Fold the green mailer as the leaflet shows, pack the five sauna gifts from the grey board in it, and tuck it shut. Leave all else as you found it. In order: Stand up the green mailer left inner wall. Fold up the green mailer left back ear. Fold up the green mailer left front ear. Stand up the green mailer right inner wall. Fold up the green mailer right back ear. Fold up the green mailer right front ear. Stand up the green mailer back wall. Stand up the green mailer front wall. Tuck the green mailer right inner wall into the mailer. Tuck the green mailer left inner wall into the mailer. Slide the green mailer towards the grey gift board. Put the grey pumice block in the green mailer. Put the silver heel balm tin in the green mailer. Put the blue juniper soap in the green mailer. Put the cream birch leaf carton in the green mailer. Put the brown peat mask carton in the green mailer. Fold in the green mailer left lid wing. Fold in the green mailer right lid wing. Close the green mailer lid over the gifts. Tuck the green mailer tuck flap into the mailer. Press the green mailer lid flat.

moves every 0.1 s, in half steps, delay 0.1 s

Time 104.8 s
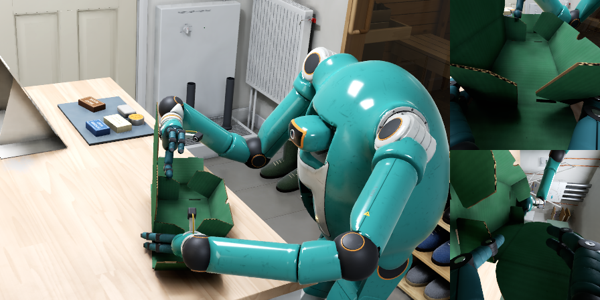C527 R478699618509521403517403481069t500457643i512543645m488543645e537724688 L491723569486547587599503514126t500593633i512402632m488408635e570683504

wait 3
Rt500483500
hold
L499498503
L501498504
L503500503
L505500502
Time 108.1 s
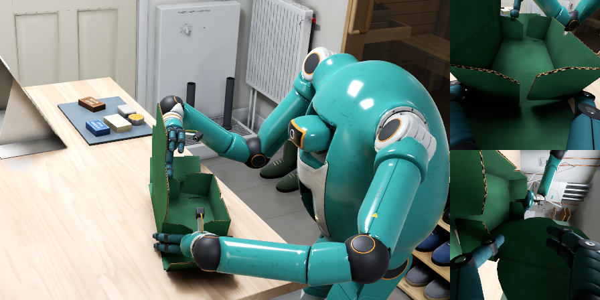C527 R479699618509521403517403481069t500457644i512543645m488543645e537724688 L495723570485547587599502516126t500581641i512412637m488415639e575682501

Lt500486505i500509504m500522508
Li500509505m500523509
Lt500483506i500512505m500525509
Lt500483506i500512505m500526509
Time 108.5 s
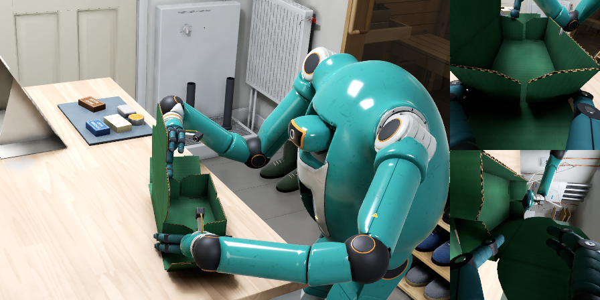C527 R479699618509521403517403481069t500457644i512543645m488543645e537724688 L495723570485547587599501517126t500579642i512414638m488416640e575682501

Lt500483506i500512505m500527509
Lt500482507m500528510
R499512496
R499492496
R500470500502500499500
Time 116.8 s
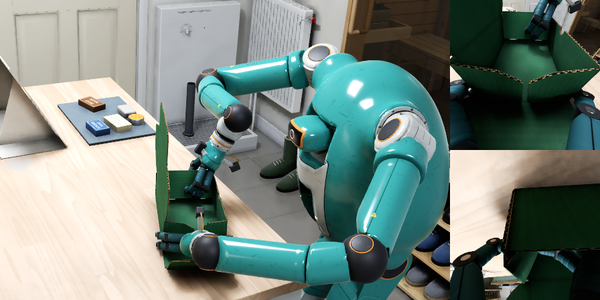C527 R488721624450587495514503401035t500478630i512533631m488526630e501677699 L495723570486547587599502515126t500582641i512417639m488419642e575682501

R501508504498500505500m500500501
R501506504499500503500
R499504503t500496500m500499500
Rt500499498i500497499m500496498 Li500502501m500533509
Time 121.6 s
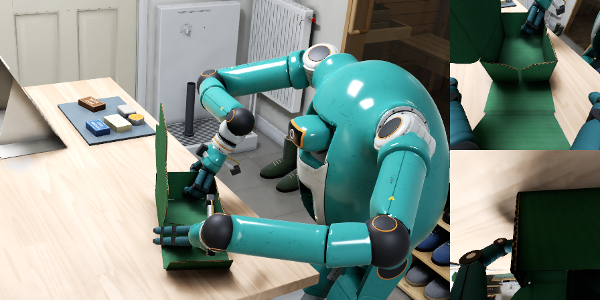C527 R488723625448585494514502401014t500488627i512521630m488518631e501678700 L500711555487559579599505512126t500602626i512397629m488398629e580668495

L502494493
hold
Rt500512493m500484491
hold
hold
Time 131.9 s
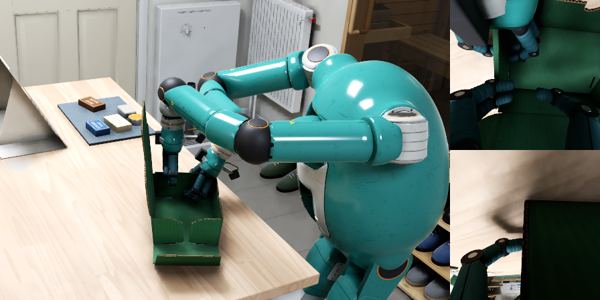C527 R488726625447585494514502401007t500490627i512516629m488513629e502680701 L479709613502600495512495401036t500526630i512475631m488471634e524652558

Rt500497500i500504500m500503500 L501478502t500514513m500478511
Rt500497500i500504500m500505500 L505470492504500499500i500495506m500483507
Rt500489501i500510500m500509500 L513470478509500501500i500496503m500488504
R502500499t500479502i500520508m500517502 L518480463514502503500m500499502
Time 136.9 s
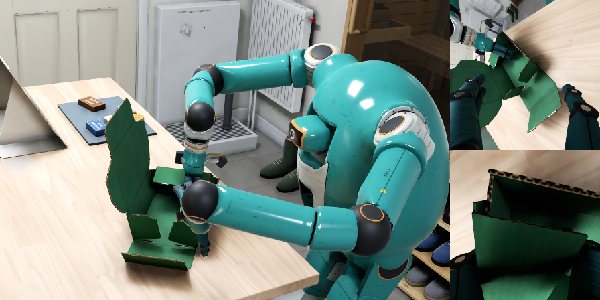C527 R488724617491600504510505401070t500455644i512542645m488543645e498670689 L494693546494565576541571442126t500574646i512427647m488426647e572664498

Rt500508499 L481506494500482470500
L481506494500482470500
Ri500508503 L482508496501482470500
L480508497501482470500e472492517
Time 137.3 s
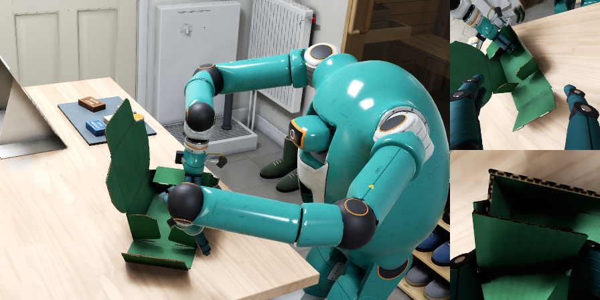C527 R488724617491600504510505401070t500455644i512542645m488543645e498670689 L490695545499565576563559450126t500575645i512427646m488426647e565664501

L480512499500484470500
Rt500509500 L479516501500484472500
L478520504502482471500
Ri500509503 L479522506501482470500
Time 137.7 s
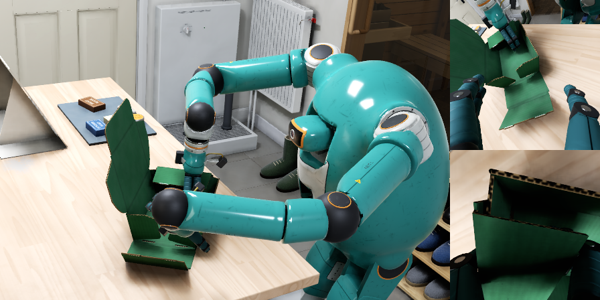C527 R488724617491600504510505401070t500456644i512542645m488543645e498670689 L486697545504564577581543460126t500575645i512426646m488426647e559663505

L479524508500484470500
L480526510500484470500
R501526502 L478526510500482470500
Rt500508499 L478526508500482470500
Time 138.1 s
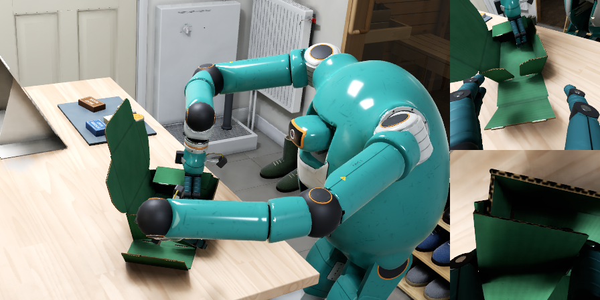C527 R488724617491600504510505401070t500456644i512543645m488543645e498670689 L482702547509562578593523472126t500575645i512426646m488426647e551665511

L478526508501482470500
Ri500509503 L480522510500484472500
L489514504
L496506500500498496500
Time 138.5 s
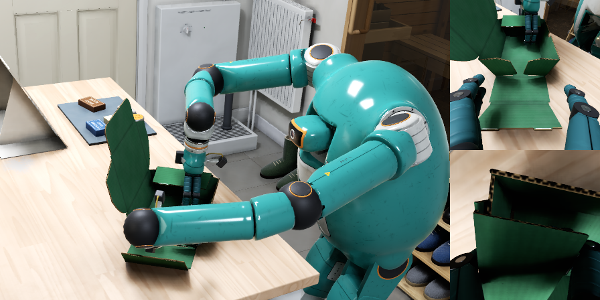C527 R488724617491600504510505401070t500456644i512543645m488543645e498670689 L478707549511559580598504483126t500575645i512426646m488426647e544667519

hold
L497502499500500500500
Rt500508499
L497502499
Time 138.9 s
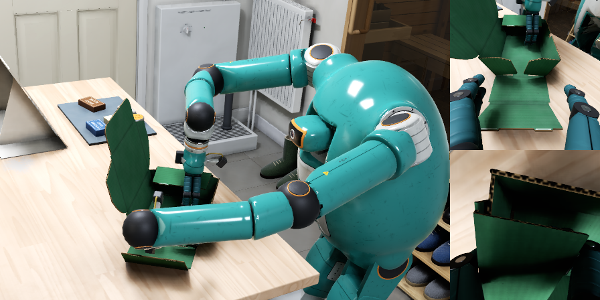C527 R488724617491600504510505401070t500456644i512543645m488543645e498670689 L478707549512559580599502484126t500575645i512426646m488426647e543667520

L497504499
Ri500510503 L497506497
hold
hold
hold
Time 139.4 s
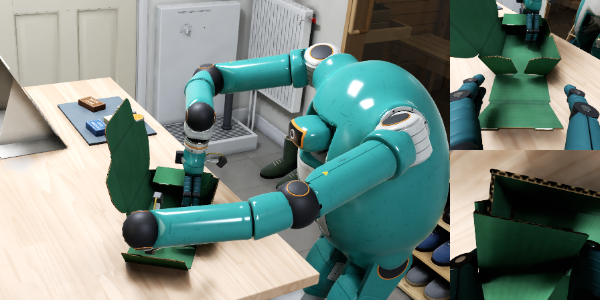C527 R488724617491600504510505401070t500456644i512543645m488543645e498670689 L478708549512559580599502484126t500575645i512426646m488426647e543667521

Lt500502499i500498499m500498499
Lt500509495i500490496m500491495
Lt500519488i500481489m500481489
Lt500524483i500475485m500476485
Rt500507499 Lt500520484i500479485m500479485
Li500487490m500487490
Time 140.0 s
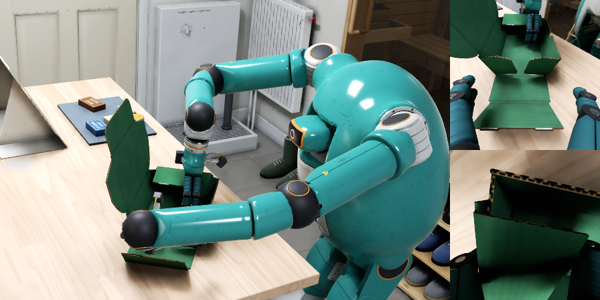C527 R488724617491600504510505401070t500456644i512543645m488543645e498670689 L478708549512559580599502484126t500590636i512411638m488411638e543667521

hold
hold
Ri500511503
L496510508502500499500
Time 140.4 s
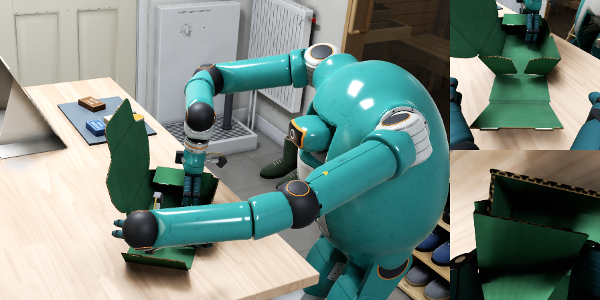C527 R488724617491600504510505401070t500456644i512543645m488543645e498670689 L478708549512559580599502484126t500602626i512398629m488398629e543667520

L496526525504498499500
L498542541506498500500
L499548548508498499500
L499546548508500499500e502528510
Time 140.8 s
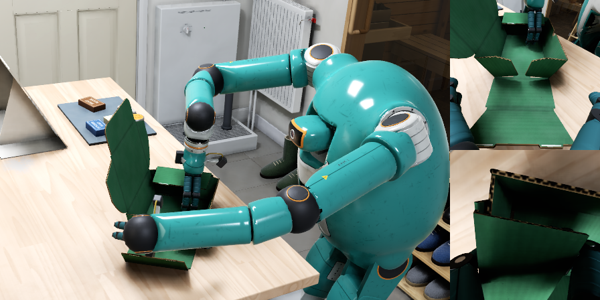C527 R488724617491600504510505401070t500456644i512543645m488543645e498670689 L478713554511557582599503485126t500602625i512398629m488398629e544671521

L498540546508500499500e500524511
L501534542510498498500e502526510
L502528540510498498500
Ri500512503 L500516534508500499500
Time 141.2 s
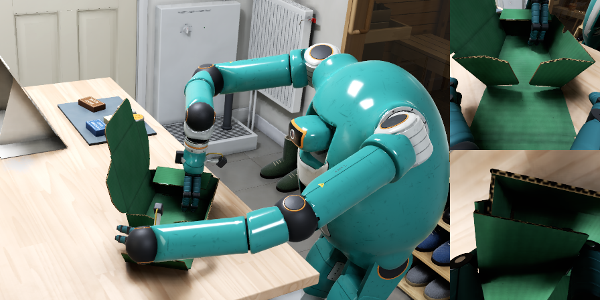C527 R488724617491600504510505401070t500456644i512543645m488543645e498670689 L478720563511552585599503485126t500602625i512398629m488398629e544677523

L501510532506500498500
L502504523
L501502508
hold
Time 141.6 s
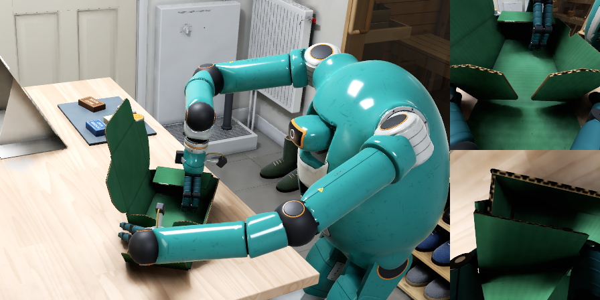C527 R488724617491600504510505401070t500456644i512543645m488543645e498670689 L479723571511547587599502486126t500602625i512398629m488398629e545680524

hold
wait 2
L500502500
hold
Ri500513503
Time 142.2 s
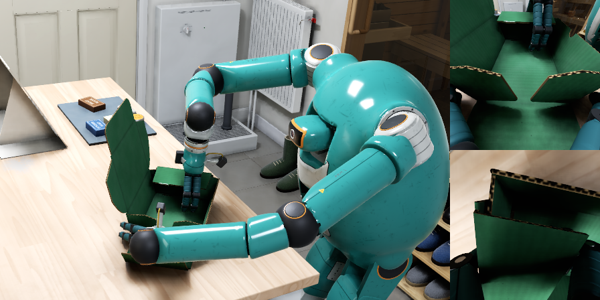C527 R488724617491600504510505401070t500456644i512543645m488543645e498670689 L479723572511547588599502486126t500602625i512398628m488398629e545680524

L498502501
hold
Lt500496504m500505503
Lt500488510m500513508
Lt500488510m500513508
Ri500513502 Lt500487510m500513508
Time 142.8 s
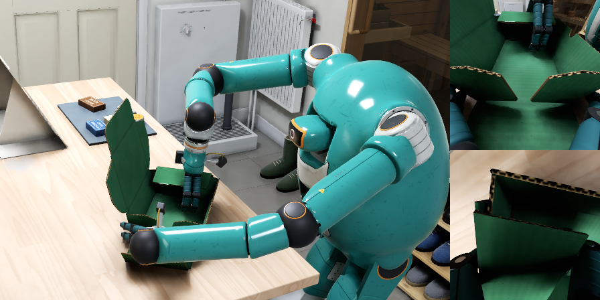C527 R488724617491600504510505401070t500456644i512543645m488543645e498670689 L479723572511547588599502486126t500596631i512398628m488405634e545680524

Lt500488508m500511507
Lt500500499m500506504
Ri500514502 Lt500493503i500507505m500506503
Lt500484508i500513510m500514506
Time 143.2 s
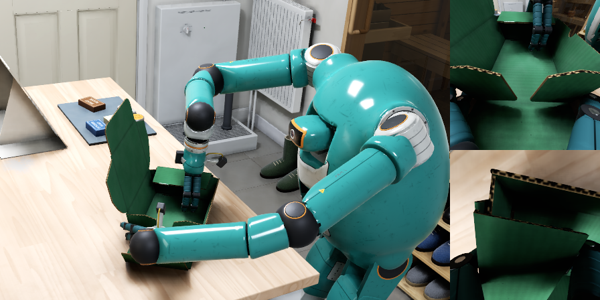C527 R488724617491600504510505401070t500456644i512543645m488543645e498670689 L479723572511547588599502486126t500590636i512398629m488411638e545680524

Lt500475511i500518512m500520508
hold
Lt500479508m500520508
L500504504t500482507i500509505m500522508
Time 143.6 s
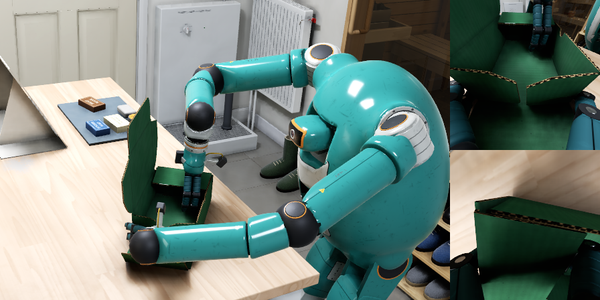C527 R488724617491600504510505401070t500456644i512543645m488543645e498670689 L479723571511547588599502486126t500580641i512409636m488416639e545680524

Lt500479508i500510505m500525510
Lm500526510
Lt500477508m500527510
hold
Rt500506500 Li500506503m500529510
L498504507
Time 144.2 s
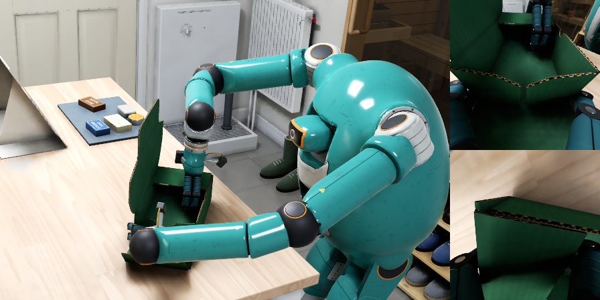C527 R488724617491600504510505401070t500456644i512543645m488543645e498670689 L479722571511547587599502486126t500580642i512413638m488417641e545680524

Li500504502
hold
Lm500530510
Ri500513502
Li500503501m500531510
hold
Li500502501m500532510
hold
Rt500505499 Li500501501m500533511
R500524500t500501501i500518502m500504501
R500514500504500500500t500497502i500521502m500506502
R500504500500502500500t500496502i500522502m500506501 Li500501500m500534510
R500498500494506500500t500496502i500523501
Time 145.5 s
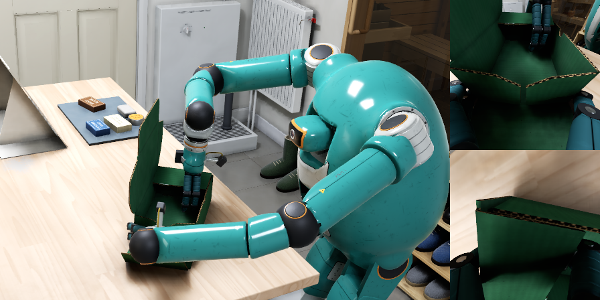C527 R488723617492600503510504401076t500455645i512548647m488547646e498670690 L479722571511547587599502486126t500580642i512412637m488417641e545680523

R499492503490510502500t500496501i500514499
R496482508484514502500i500493499 Lm500535510
R495476510479514501500t500498499i500486499
R496472512475514501500i500485499 L500504500i500499500m500536511
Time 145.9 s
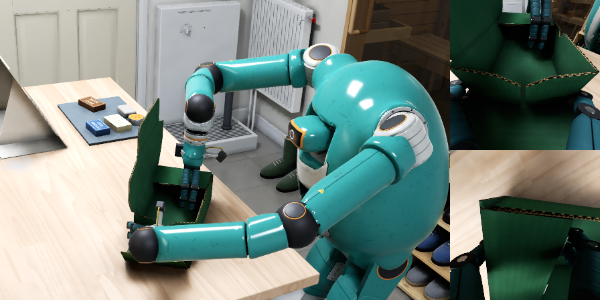C527 R488720618491599493502493400088t500450647i512561647m488549646e498670695 L479722572512547587599503486126t500579642i512412637m488417641e545680523

R496470512470514500500
R497470514468512501500
R501470515469508503500 Lt500479507i500515507m500535510
R503470514469506503500
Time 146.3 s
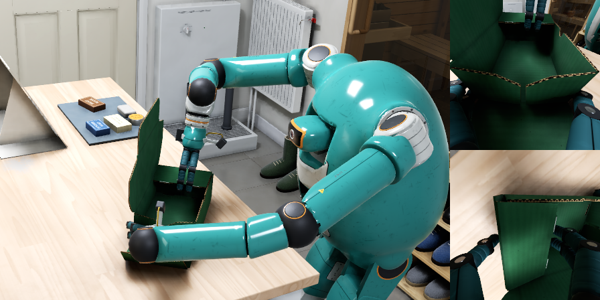C527 R487714620489596474493473404083t500449646i512550646m488549646e501672708 L479722572511547587599503486126t500579642i512411637m488417641e545680523

R502472512471504502500
R500482506483502500500t500501500
hold
R499502498500500500500
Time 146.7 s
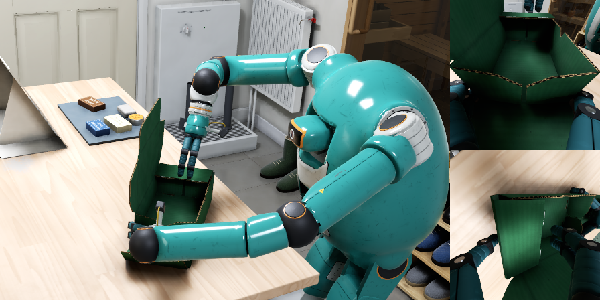C527 R488707622486589456491455411084t500448646i512550646m488549646e506673719 L478722572511547587599503486126t500580641i512416639m488418642e545680523

hold
Rt500502500
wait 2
R499504498t500502500 Li500512506
Rt500503500
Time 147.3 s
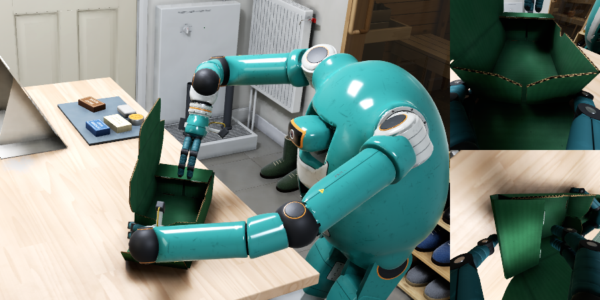C527 R488707622486589457491455411084t500449645i512550646m488549646e506673719 L478722572511547588599503486126t500581641i512416639m488418642e545680524

hold
hold
R506500500494500507500t500501500i500491496m500491496
R511500500492500512500t500500501i500487491m500487491 Lt500479507i500513506m500532509
R508508499499500513500t500500501i500486488m500487488
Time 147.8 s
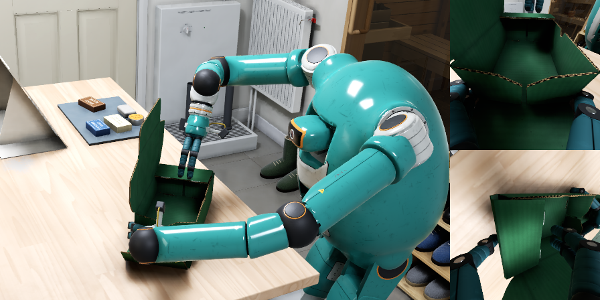C527 R488708622485589456491455411084t500449645i512550646m488549646e506674720 L478722572511547588599503486126t500581641i512416640m488418642e545680523

R504514494509502512500t500503500i500493495m500493495
R501516491516504509500t500514499i500496502m500496502
R500516494518504508500t500526497i500491502m500491502
R499514496517504506500t500533495i500485499m500485499
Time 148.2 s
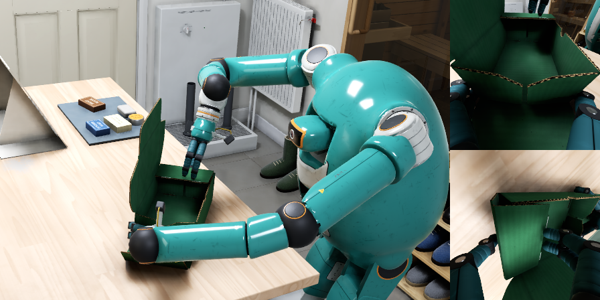C527 R489710621476588460495457410068t500451646i512535638m488535638e505674717 L478722572511547588599503486126t500582641i512417640m488419642e545680523

R499512496518504504500 Li500513506m500530509
R499510496519504506500i500490495m500491495
R499510496517504506500
R498510494517504504500t500512488i500492488m500494489
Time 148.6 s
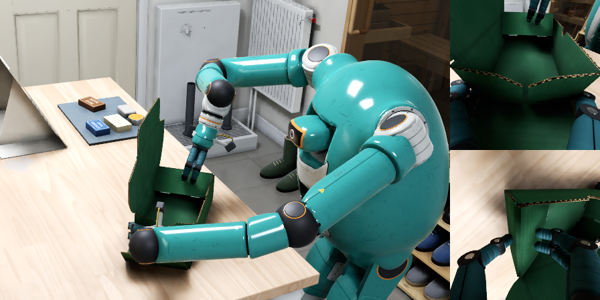C527 R489713622470592474493471405032t500473644i512523637m488521636e502673710 L478722571511547588599503486126t500582640i512417640m488419642e545680523

R496508495517506506500t500509484i500492491m500494491 Lt500478508i500514506m500528508
R496508495517506506500t500503483i500497495m500498495
R498508494518504504500t500498490i500502501m500504501
R499506496519504506500t500495496i500505503m500506503
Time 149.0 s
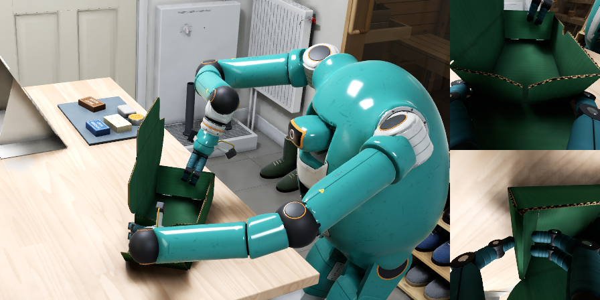C527 R488715622466593487490483402021t500478632i512517627m488515627e500671702 L478722571511547588599503486126t500583640i512417640m488420642e545680523

R499506498517506506500t500499501i500498502m500500503
Rt500506500i500493500m500494501
Rt500498501i500508500m500509501
Rt500494502i500515500m500513501 Li500515506m500527508
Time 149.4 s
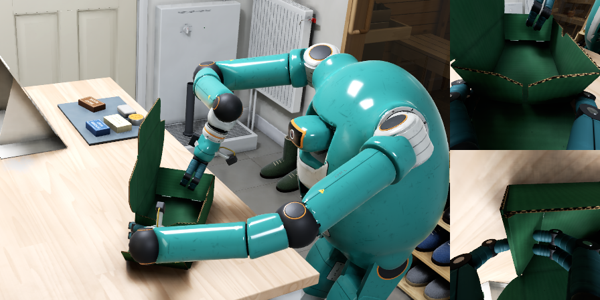C527 R488716621462593498488493401029t500473629i512519630m488518630e499670695 L478722571511547588599503486126t500583640i512418640m488419642e545680524

Rt500492502i500518500
R499502498502500499500t500494501i500509500
Rt500499500i500501500
R499500503t500501499
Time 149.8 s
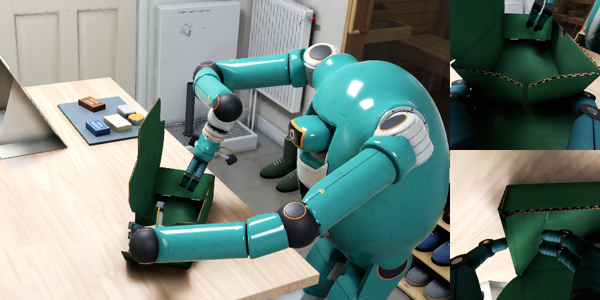C527 R488716621462593499488494401047t500467631i512533631m488529631e498670695 L478722572511547588599503486126t500583640i512418640m488419642e545680523

R499500503t500502499
Rt500501499
R500500500 L500500500500500500500t500478508i500516507m500526508
hold
hold
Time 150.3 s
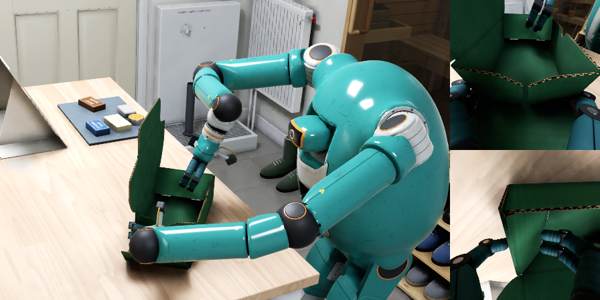C527 R488716622462593499488494401045t500468630i512531631m488530631e498670695 L478722572511547588599503486126t500583640i512418641m488420642e545680523

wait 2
R500498500 L501500502499500498500t500479508i500517507m500525508
R501498502e497484503
R501498502 L501500502499500498500
hold
